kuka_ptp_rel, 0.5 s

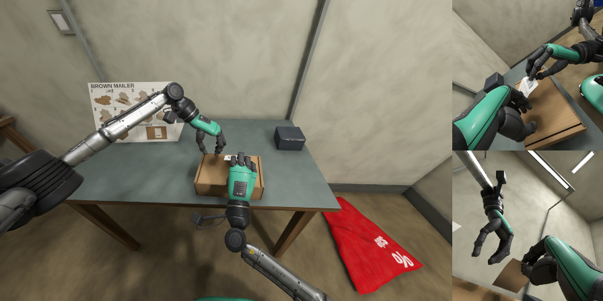R joints 16 18 -56 109 -95 -62 100, 496 -8 953, 97 0 -24, 23 -12 96, 0, tips 16 42 123, 22 52 125, 4 55 124, -13 50 121, -27 51 109. L joints 77 32 -61 75 99 -81 -48, 547 79 942, -8 1 -100, -4 100 2, 25, tips 15 -27 124, 21 -67 125, 4 -67 125, -12 -67 121, -27 -69 110. Torso joints 240. Base. Camera 145 4 1300, 75 4 -66, 4 -100 -1

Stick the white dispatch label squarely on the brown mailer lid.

R: PTP_REL {A1 -0.54, A2 0.18, A3 -0.72, A4 -1.74, A5 -0.57, A6 -0.29, A7 2.52}
L: PTP_REL {A1 -0.01, A2 -0.13, A3 -0.02, A4 -0.10, A5 -0.05, A6 0.05, A7 -0.01}
L: GRIP(24.9)
